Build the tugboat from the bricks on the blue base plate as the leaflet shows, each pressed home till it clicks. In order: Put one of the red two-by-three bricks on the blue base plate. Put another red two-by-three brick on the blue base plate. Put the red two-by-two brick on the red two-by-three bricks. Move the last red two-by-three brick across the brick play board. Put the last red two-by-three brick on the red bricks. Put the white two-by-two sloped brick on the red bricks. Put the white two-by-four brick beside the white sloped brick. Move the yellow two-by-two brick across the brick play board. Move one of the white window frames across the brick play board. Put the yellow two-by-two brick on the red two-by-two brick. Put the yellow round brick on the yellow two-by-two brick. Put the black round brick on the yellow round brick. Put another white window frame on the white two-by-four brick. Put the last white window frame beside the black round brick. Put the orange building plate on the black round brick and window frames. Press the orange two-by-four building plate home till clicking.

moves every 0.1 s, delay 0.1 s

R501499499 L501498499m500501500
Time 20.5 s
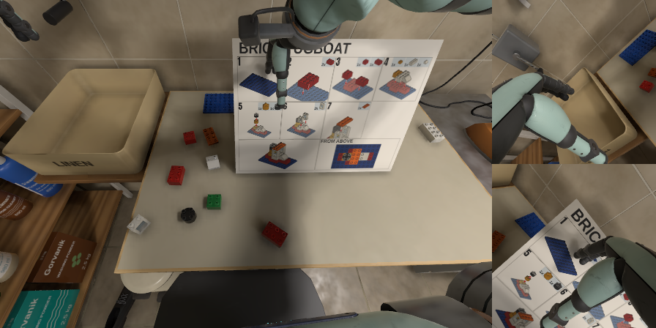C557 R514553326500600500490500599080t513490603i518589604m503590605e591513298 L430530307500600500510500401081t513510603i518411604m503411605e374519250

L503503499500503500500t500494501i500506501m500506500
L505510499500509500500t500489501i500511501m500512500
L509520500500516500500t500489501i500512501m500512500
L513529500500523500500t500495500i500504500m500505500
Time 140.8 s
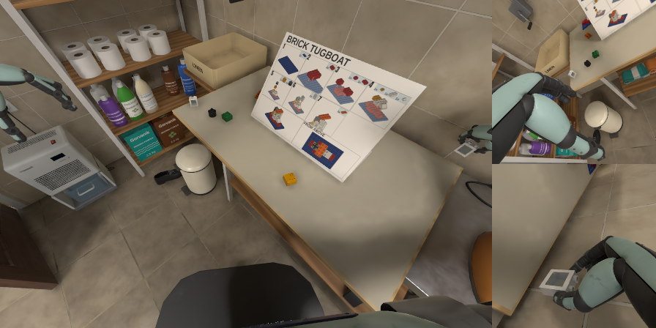C554 R667604344541588524450500586016t513517604i513556605m505537555e633556248 L414555313500600500460500408074t512504605i518417606m503418605e368525229

R485496493500496500500
R473496488500491500500
R461496481500484500500
R453496477500478501500
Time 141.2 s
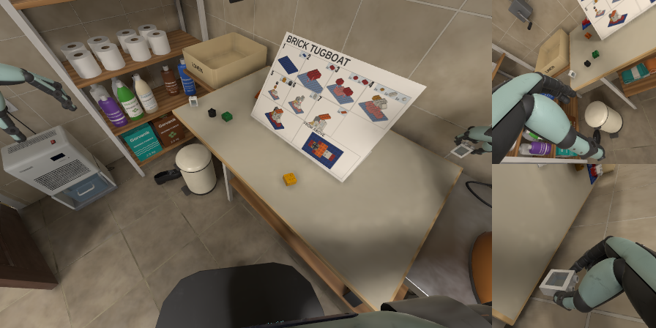C554 R661604341539588527444500583016t513517604i513556605m505537553e634553244 L414555313500600500460500408074t512504605i518417606m503418605e368525229

R450496476500475501500
R450497477500474501500
R450498477500474501500
R449499476500474501500
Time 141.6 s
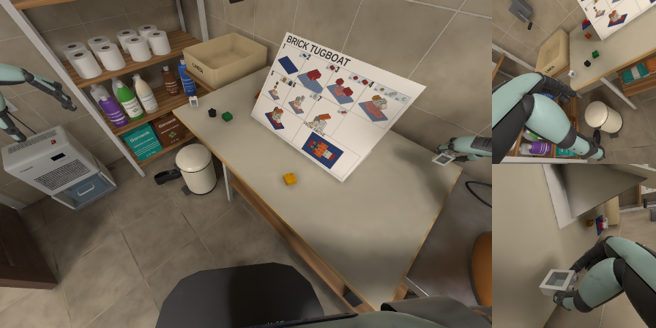C554 R639603332527588539419500558016t513517604i513556605m505537553e634554233 L414555313500600500460500408074t512504605i518417606m503418605e368525230

R450499477500474501500
R450498478500473501500
R449498480500473501500
R448498483500474501500
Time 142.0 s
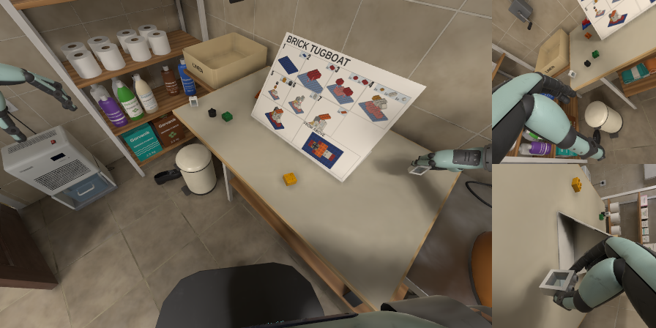C554 R617603323510588547403500522016t513517604i513556605m505537553e634555228 L414555313500600500460500408074t512504605i518417606m503418605e368525230

R447497487500474501500
R447495492500476501500
R446495497500481501500
R445494502500487501500
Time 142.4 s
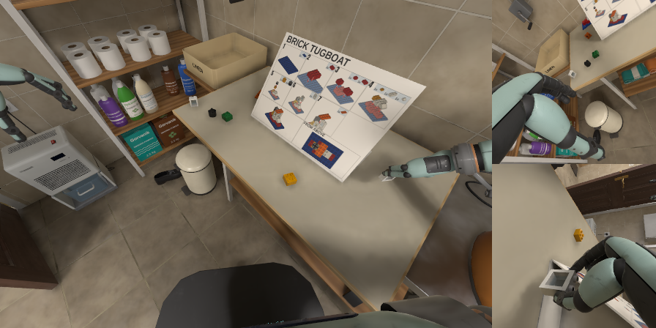C554 R593602318492588547401499485016t513517604i513556605m505537553e634553233 L414555313500600500460500408074t512504605i518417606m503418605e368525230

R446493508500493501500e498489536
R449492511e496488537
R455491513e495495536
R458492516e493513537 Le500500501
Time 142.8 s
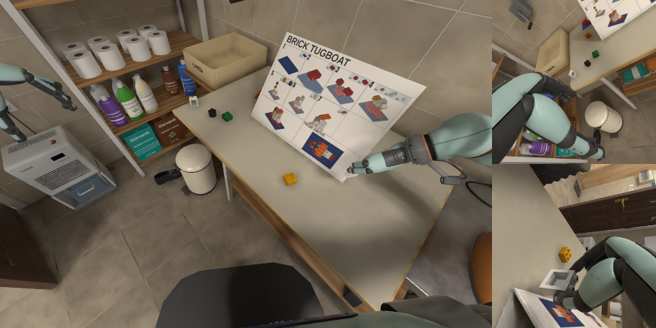C554 R570600321486588545404499473016t513517604i513556605m505537553e634548248 L414555313500600500460500408074t512504605i518417606m503418605e368525229

R455493519e490526542
R452496522e484532548
R451499525e477533551
R451503527e471531550
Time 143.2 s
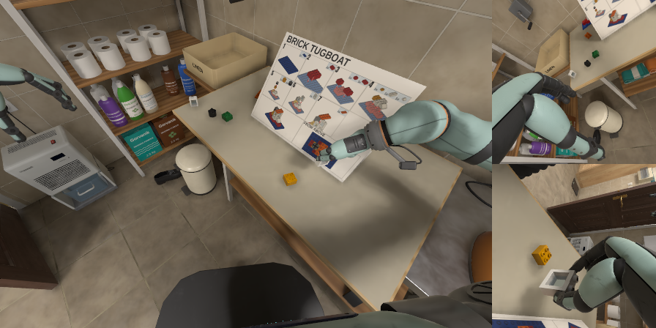C554 R550599329486588545404498473016t513517604i513556605m505537553e629557266 L414555313500600500460500408074t512504605i518417606m503418605e368525229

R453509528e467528546
R458515529e465526540
R462521530
R468522528
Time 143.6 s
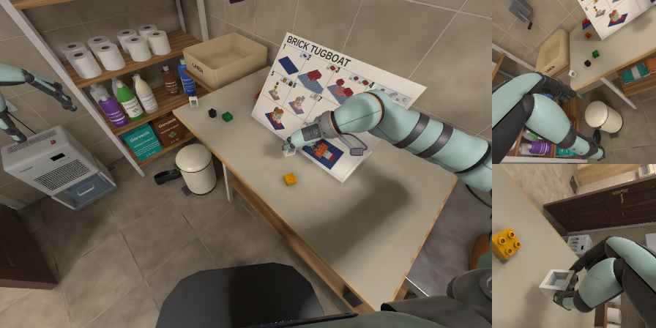C554 R533603340486588545404498473016t513517604i513556605m505537553e616570286 L414555313500600500460500408074t512504605i518417606m503418605e369525229

R477517521
R486511513
R494504505
hold
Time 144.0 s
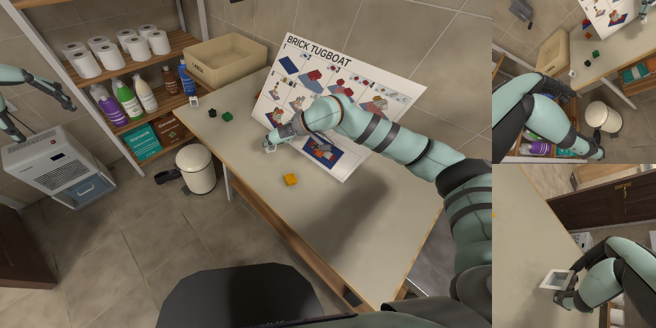C554 R520612351485588545404498473016t513517604i513556605m505537553e605576294 L414555313500600500460500408074t512504605i518417606m503418605e369525229

hold
hold
hold
hold
R501499500
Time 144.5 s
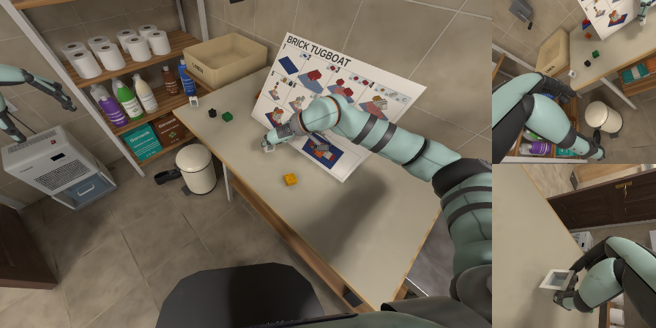C554 R520612352486588546404498473016t513517604i513556605m505537553e604576295 L414555313500600500460500408074t512504605i518417606m503418605e369525229

hold
hold
R501502499500500499500
R501506500
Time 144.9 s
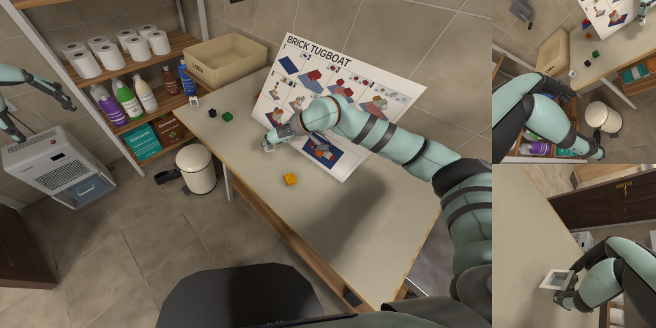C554 R520613352486588546404498473016t513517604i513556605m505537553e604576295 L414555313500600500460500408074t512504605i518417606m503418605e369525229

R500508500
R500508500
R501507500
R501506499
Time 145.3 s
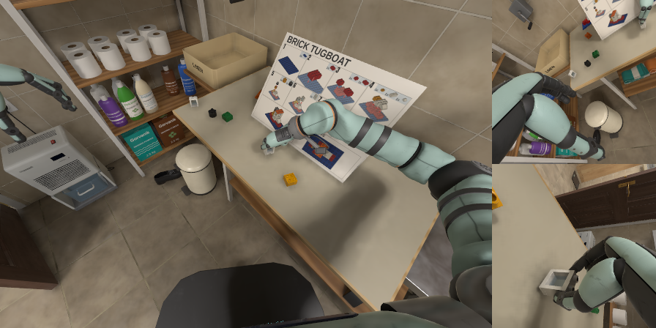C554 R520617352486588546404499473016t513517604i513556605m505537553e604578295 L414555313500600500460500408074t512504605i518417606m503418605e369525229

R500503499
hold
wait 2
Rt501509499i501492498
Rt500499500i500499500
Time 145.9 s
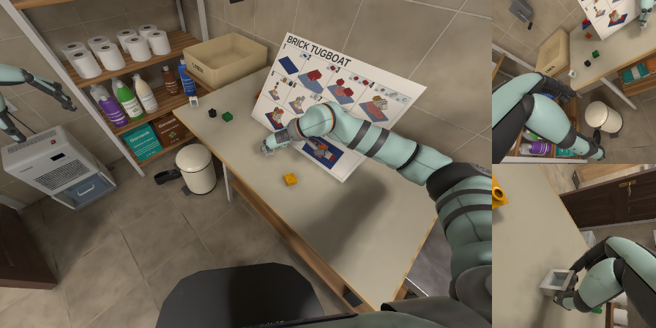C554 R520618352486588546404499473016t513517604i513556605m505537553e603579294 L414555313500600500460500408074t512504605i518417606m503418605e369525229

Ri500501500
R501499499t500499500i500502500
Rt500499500i500502500
Rt500498500i500502500
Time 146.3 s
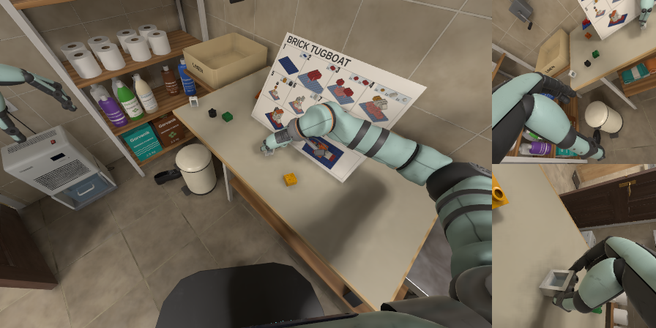C554 R520618352486588546404499473019t513515604i513558605m505537553e603579294 L414555313500600500460500408074t512504605i518417606m503418605e369525229

Rt500492500i500510500m500500503
Rt500493500i500510500m500500505
Rt500496500m500500506
Rm500500505
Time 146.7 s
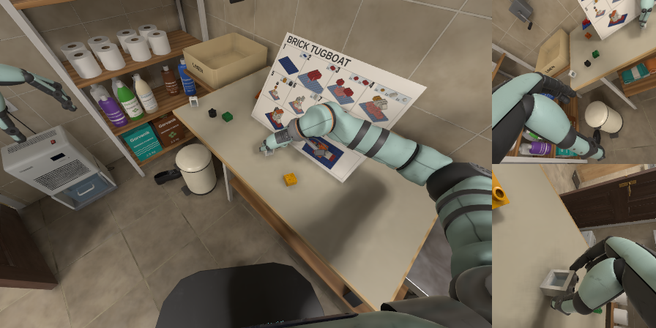C554 R520618352486588546404499473029t512510604i513566605m505537556e603579294 L414555313500600500460500408074t512504605i518417606m503418605e369525229

Rm500500504
Ri500501500m500500503
hold
hold
R501488499 L501505499t500498500i500502500m500503500
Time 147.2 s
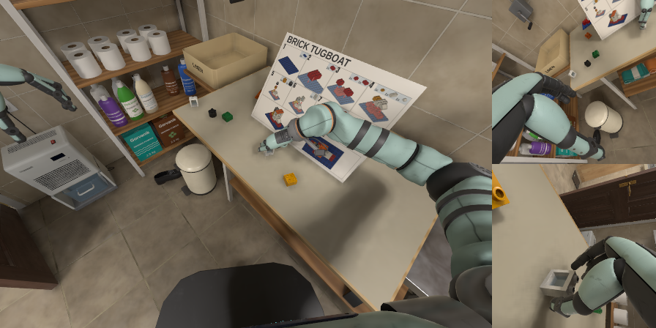C554 R520618352486588546404499473031t512509604i513569605m505536562e603579294 L414555313500600500460500408074t512504605i518417606m503418605e369525229

R502477498499501500500 L501512499t500496500i500504500m500505500
R509468495495504499500 L502520499m500505500
R519462490491506498500 L502525499t500497500i500503500m500505500
R530467484489507497500 L502522499500501500500t500497500i500503500
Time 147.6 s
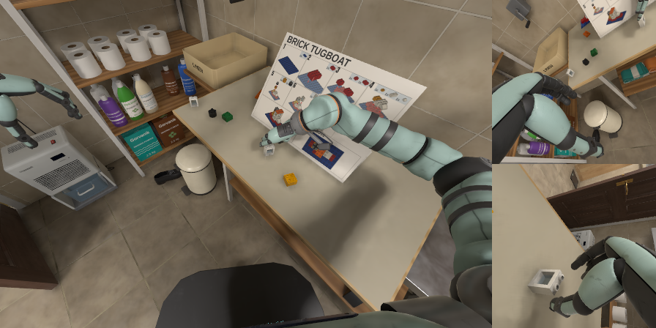C554 R522610351488589543403499476031t512509604i513569605m505537562e605574295 L415561313500600500460500408067t513501605i518421606m503422605e369525228

R538474481488508497500 L502515499t500497500i500503500
R542479479488508498500 L502507499t500497500i500503500
R543481478488508498500 Lt501500500i500499500m500501500
R544482477487508499500 Lt500495500i500503500m500503500
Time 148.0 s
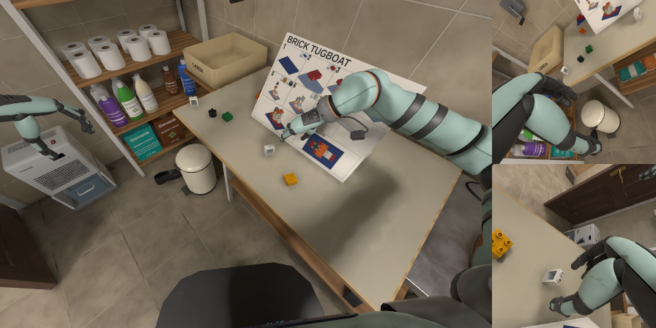C554 R537598343496596529401499487031t512509604i513569605m505537562e615564288 L415569313500600500459500409060t513497605i518424606m503425605e368526228

R544483477487508499500 Lt500501500i500499500m500501500
R544485478487508499500 Lt500495500i500504500m500502500
R542489479488508499500 Lt500501500i500501500m500499500
R530500485490507500500 Lt500497500m500501500
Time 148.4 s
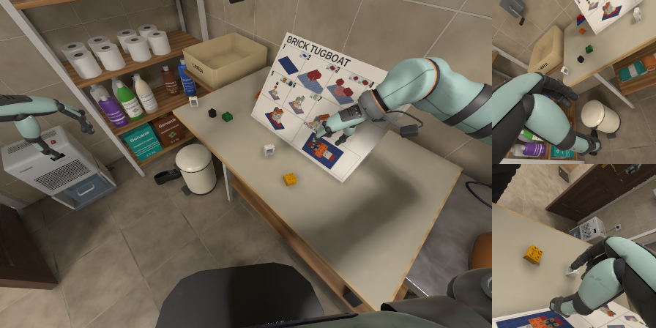C554 R553592334499599513400500498031t512509604i513569605m505537562e625553275 L415569313500600500459500409058t513496605i518425606m503427605e368526229

R516510492493504500500 Lt500501500m500499500
R507509496496502500500 Lm500499500
hold
hold
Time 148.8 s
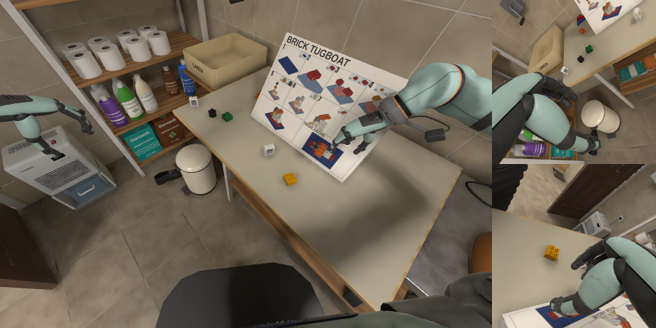C554 R564594329500600500400500507031t512509604i513569605m505537562e628550270 L415569313500600500459500409056t513495605i518426606m503426605e368526229

R500498499
hold
hold
B500501499
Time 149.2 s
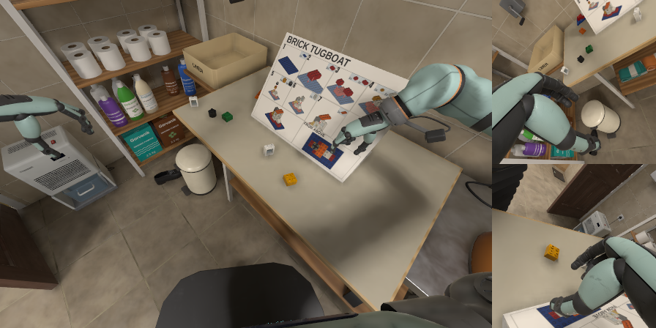C554 R565594329500600499400500507031t512509604i513569605m505537562e628550269 L415569313500600500459500409056t513495605i518426606m503426605e368526229

B500504495
B500507490
B500511484
B500516478
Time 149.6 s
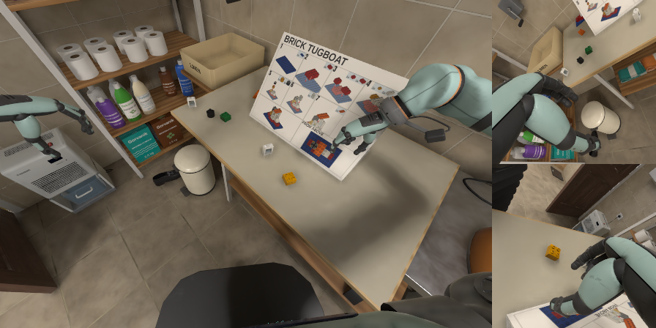C554 R564594329500600499400500507031t512509604i513569605m505537562e628550270 L415568313500600500459500409056t513495605i518426606m503426605e368526228

B500520473
B500524468
B500527462
B500530457
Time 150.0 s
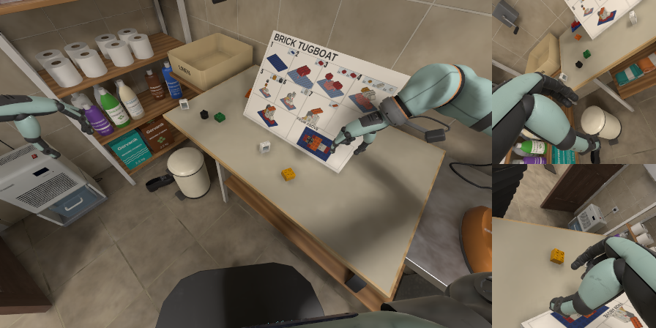C554 R564594329500600499400500507031t512509604i513569605m505537562e627550269 L415568313500600500459500409056t513495605i518426606m503426605e368526229

B501534453
B501537449
B501540444
B501543440
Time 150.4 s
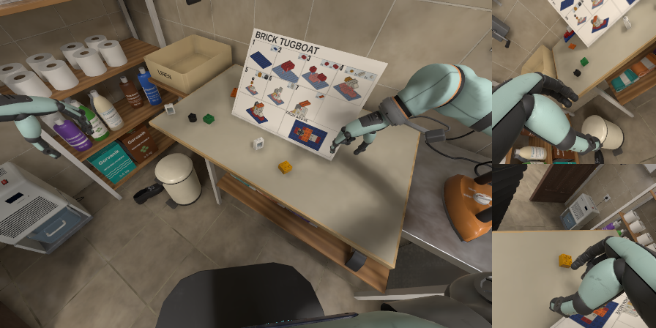C554 R564594329500600499400500507031t512509604i513569605m505537562e629550273 L415568313500600500459500409056t513495605i518426606m503426605e370526226

B502546436
B502549433
B502551430
B502553426
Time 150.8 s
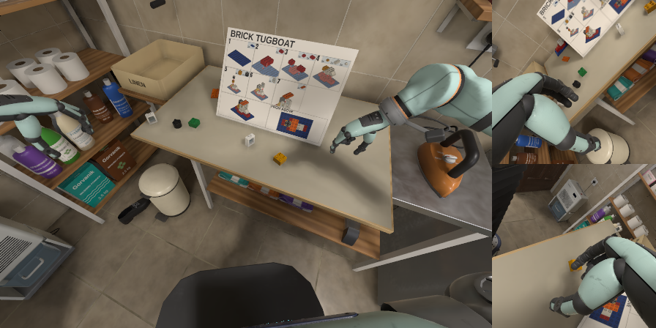C554 R564594329500600499400500507031t512509604i513569605m505537562e629550274 L415568314500600500459500409056t513495605i518426606m503426605e370526226

B502554424
B503556422
B503558420
B503559418
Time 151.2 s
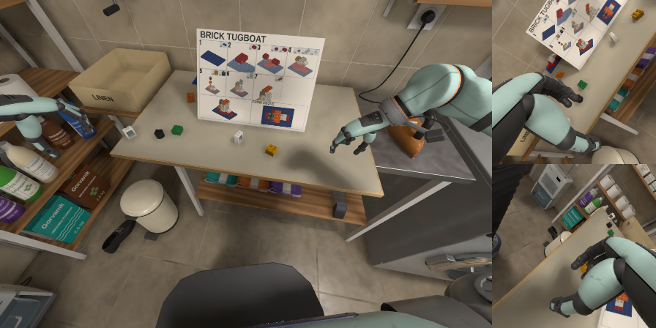C554 R564594329500600500400500507031t512509604i513569605m505537562e629550275 L415568314500600500459500409056t513495605i518426606m503426605e371526226

B503559417
B503560417
B503560416
B503561416
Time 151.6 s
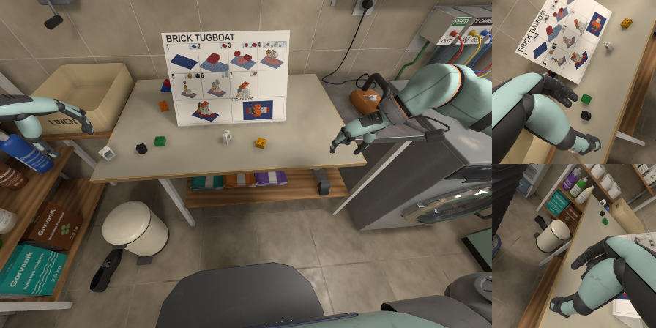C554 R565594329500600500400500507031t512509604i513569605m505537562e630550275 L415569314500600500459500409056t513495605i518426606m503426605e371526226

B503560417
B503560417
B503559418
B503558419
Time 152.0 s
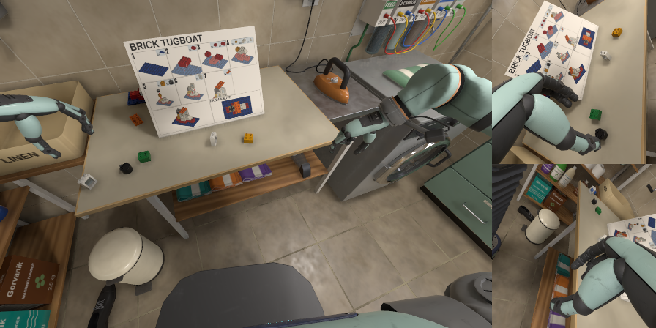C554 R565594329500600500400500507031t512509604i513569605m505537562e630550275 L415569314500600500459500409056t513495605i518426606m503426605e371526226

B503556422
B503555423
B503553426
B502551429
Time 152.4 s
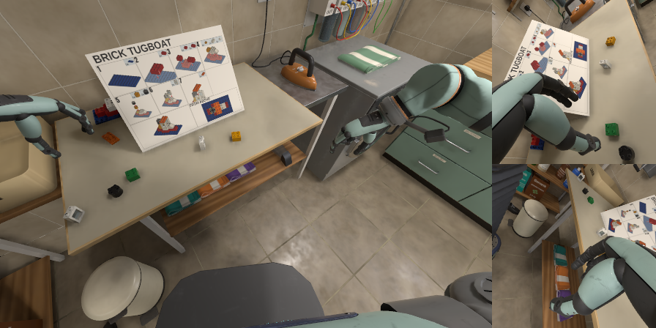C554 R565594329500600500400500507031t512509604i513569605m505537562e630550274 L415569314500600500459500409056t513495605i518426606m503426605e371526226

B502549432
B502547435
B501544439
B501541443
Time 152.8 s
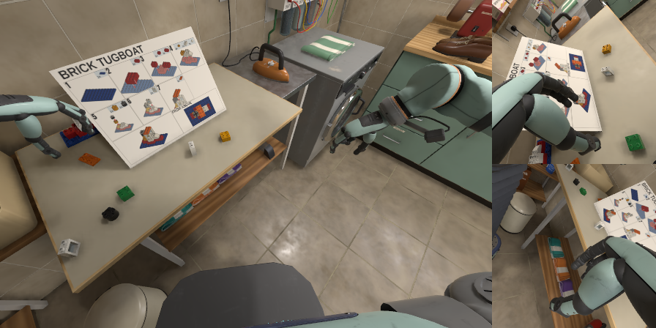C554 R565594329500600499400500507031t512509604i513569605m505537562e629550273 L415569314500600500459500409056t513495605i518426606m503426605e371526227

B501538448
B501535452
B501531456
B500527461
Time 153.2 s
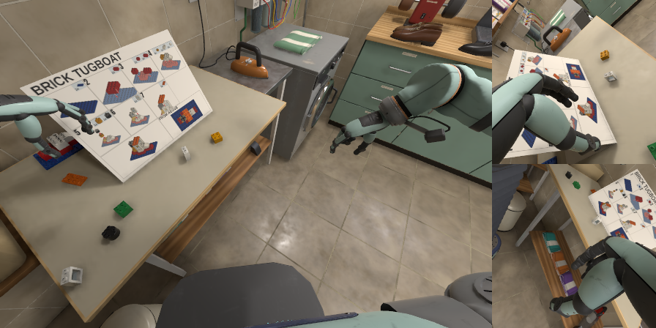C554 R565593329500600499400500507031t512509604i513569605m505537562e629550272 L415569313500600500459500409056t513495605i518426606m503426605e370526227

B500524466
B500521472
B500517477
B500513482
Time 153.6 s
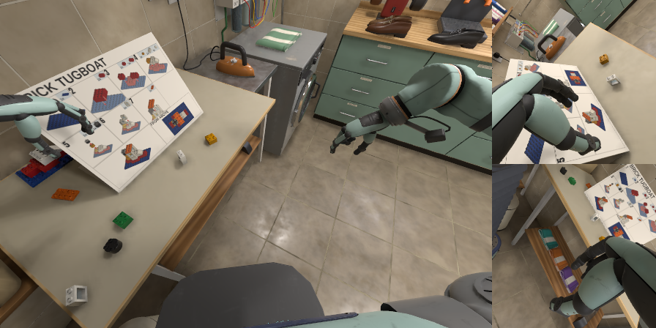C554 R565593329500600499400500507031t512509604i513569605m505537562e629550271 L415569313500600500459500409056t513495605i518426606m503426605e369526228

B500509488
B500504494
hold
hold
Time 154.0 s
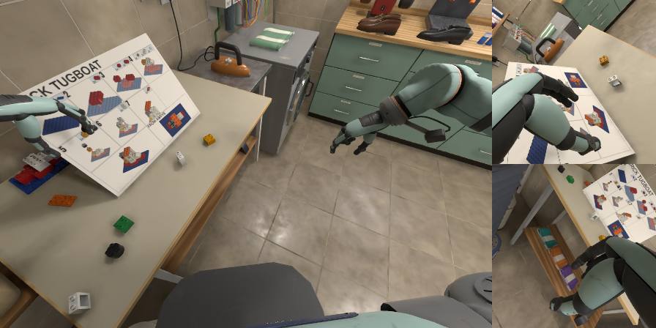C554 R565593329500600499400500507031t512509604i513569605m505537562e629550270 L415569313500600500459500409056t513495605i518426606m503426605e369526229

hold
hold
hold
hold
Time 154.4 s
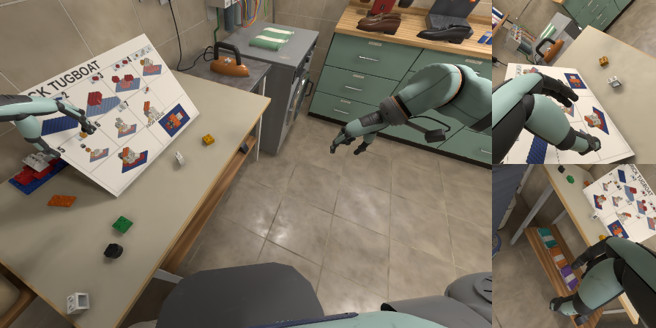C554 R565594329500600499400500507031t512509604i513569605m505537562e628550269 L415568313500600500459500409056t513495605i518426606m503426605e368526229

R500502499e500503501 L500503499e500504502
R500509499e500508502 L500509500e500509502
R500516500e500513503 L500515500e501512501
R500521500499500500500e500516503 L500521500499500500500e502512501
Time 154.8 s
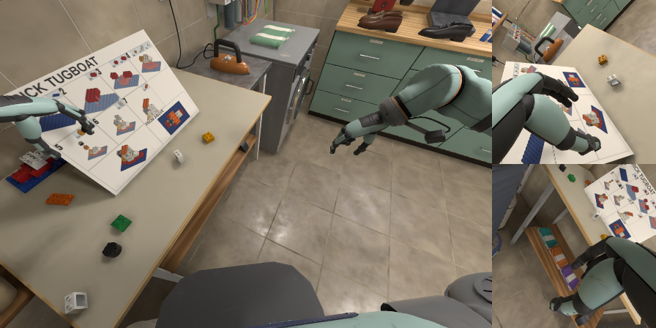C554 R565594328500600499400500507031t512509604i513569605m505537562e628550269 L415569313500600500459500409056t513495605i518426606m503426605e368526229

R500523499e501517502 L500523499e503511501
R500520499e501516502 L500520499e505509499
R500519499e501516502 L500519499e506508499
R501519499e501515502 L500519499e507507499
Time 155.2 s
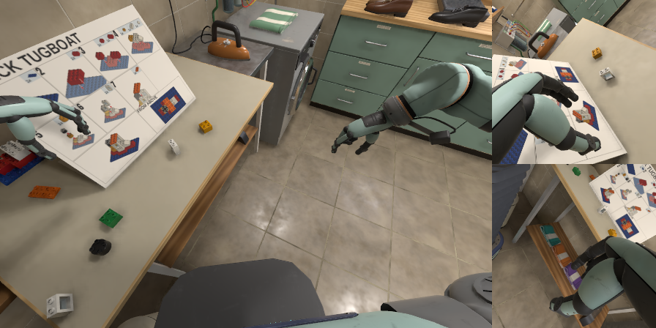C556 R565595323500600498400500507031t512509604i513569605m505537562e629546265 L416570308500600499459499409056t513495605i518426606m503426605e370519223

R500519499e501515502 L500520499e507507499
R500519499e501514502 L500519499e507508500
R500517499e500512502 L500516498e507508499
R500515499e500511502 L500515498e507509499
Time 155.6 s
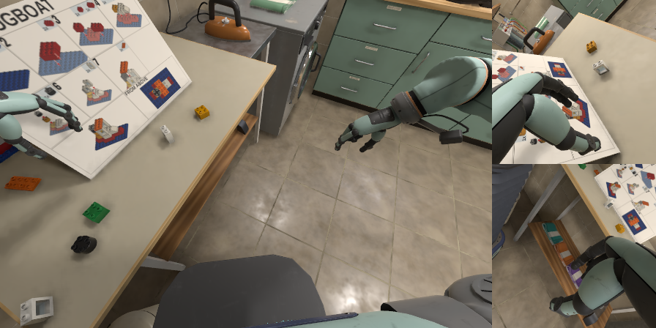C559 R566593318500600498400500507031t512509604i513569605m505537562e630541260 L416568303500600499459499409056t513495605i518426606m503426605e374511217

R500516498e500510502 L500517498e507511500
R500516498e499508501 L500517498e507513500
R501517499e498506501 L500516498e507515499
R500514498e496500501 L499514498e507517497
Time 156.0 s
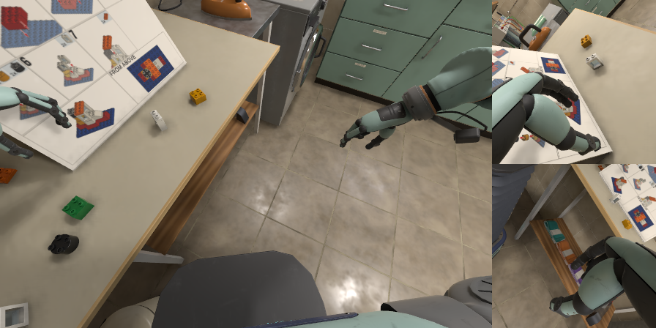C562 R567590312500600499400500508031t512509604i513569605m505537562e630534254 L417565297500600499459499409056t513495605i518426606m503426605e378505210

R500508498501500500500e493490500 L499508498501500500500e506517496
R500501498e494490499 L500501497e503510496
hold
hold
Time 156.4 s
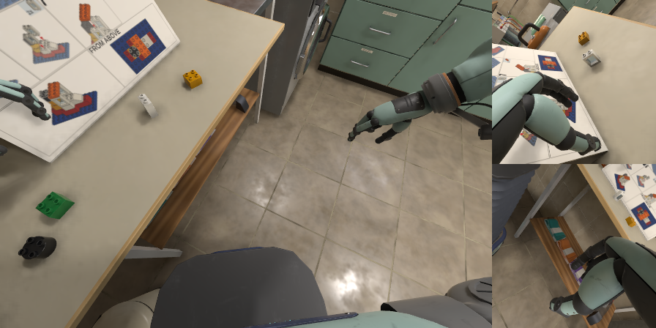C564 R567585306500600499400500508031t512509604i513569605m505537562e628522248 L418560291500600500459500409056t513495605i518426606m503426605e382502203

hold
hold
L492494504
L483487509500501500500
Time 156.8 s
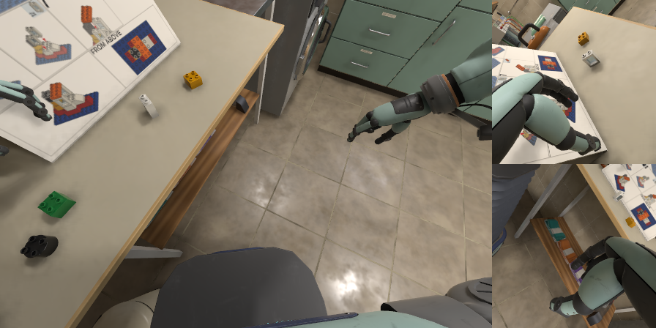C564 R567585307500600499400500508031t512509604i513569605m505537562e628522249 L417560292500600500459500409056t513495605i518426606m503426605e381502204

L473480516502503500500
L468474523503505500500
R500499498 L482471530504508500500
L502472534505511500500
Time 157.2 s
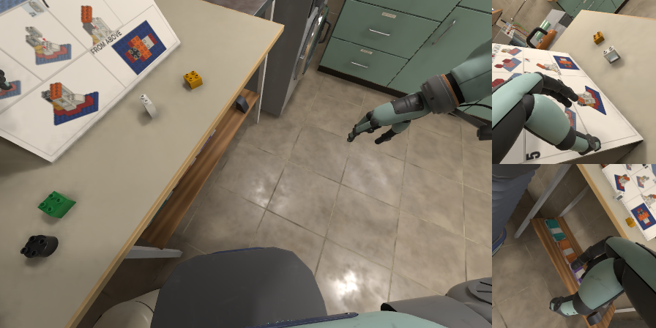C564 R567585307500600499400500508031t512509604i513569605m505537562e628523249 L406550301501600503453503412057t513495605i518426606m503426605e377507207

L522474530506513500500
L538475523507513500500e485547560
L544475518508509500500
L547474516507504499500
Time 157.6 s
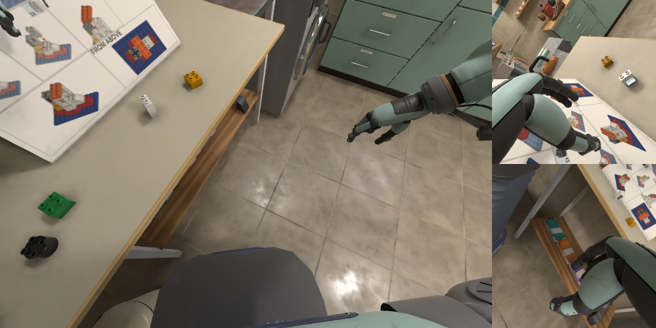C564 R567585307500600499400500508031t512509604i513569605m505537562e629522248 L418539313502599511437510423057t513495605i518426606m503426605e369525229

L547473514506500499500
L546473514506499499500
L546474513505497499500
L546474513504494499500
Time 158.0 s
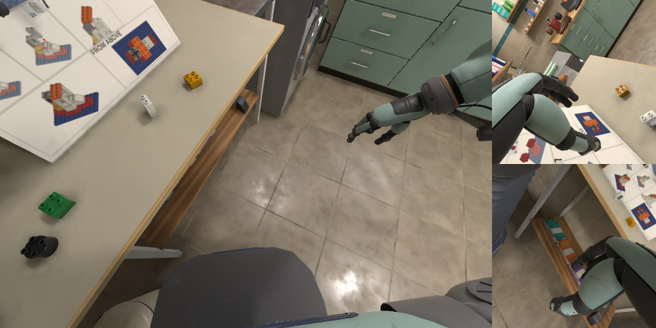C564 R567586307500600499400500508031t512509604i513569605m505537562e628522249 L438528321503598520437517424057t513495605i518426606m503426605e374529252

L547475514503490499500
L547478516501487499500
L547485519499484500500
L546493523498480499500
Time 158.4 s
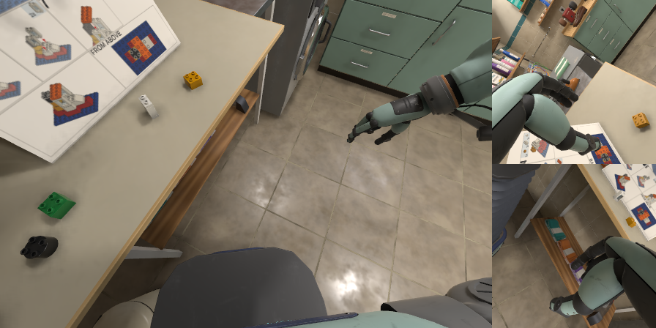C564 R567586307500600499400500508031t512509604i513569605m505537562e628522248 L456519327501597522448519417057t513495605i518426606m503426605e388519270

L540509526497477499500
L530525528496475498500
L516538527495473497500
L503547524495472497500
